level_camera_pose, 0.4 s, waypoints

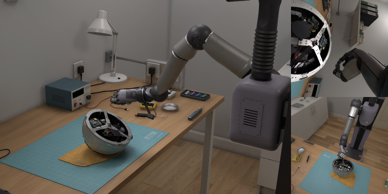R -105 689 1738, -51 54 66, -86 -34 -39, 0, tips 15 32 90, 16 45 92, 5 36 59, -8 35 53. Camera 1643, 1 36 93, 100 -2 0
R474672685449554566414466461000t500500500i500500500m500500500r500500500

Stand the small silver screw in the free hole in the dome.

R470674683443535574418468452000t500502499i500498499m500500501
